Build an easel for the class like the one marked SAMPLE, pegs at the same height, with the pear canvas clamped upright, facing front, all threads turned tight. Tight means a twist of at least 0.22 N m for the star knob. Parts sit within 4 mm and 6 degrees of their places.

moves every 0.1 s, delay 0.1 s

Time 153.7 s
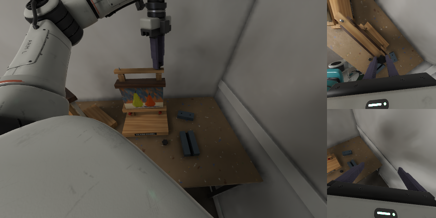C545 R572523249542576549576500435128e569473145 L491549374500600500563500578030e430506337 E541545

L500500500500556499500
L500500500500555499500
L501500500501555499500e499500500
L501500501501556499500
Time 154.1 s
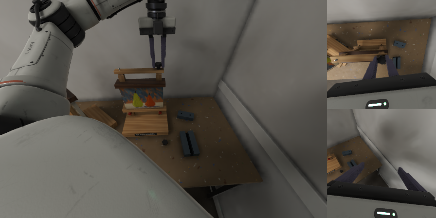C545 R572523249542576549576500435128e569473145 L491550375500600500600500505030e430507338 E541545

L501500501500552499500
L500500501500532499500
L500500500500512499500
hold
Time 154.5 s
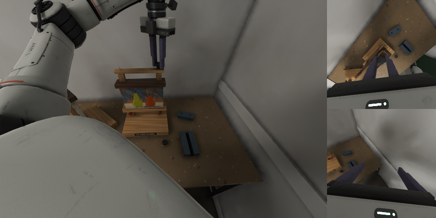C545 R572523249542576549576500435128e569473145 L491550375500600500580500440030e431507338 E541545

hold
L501500500500500500513
hold
hold
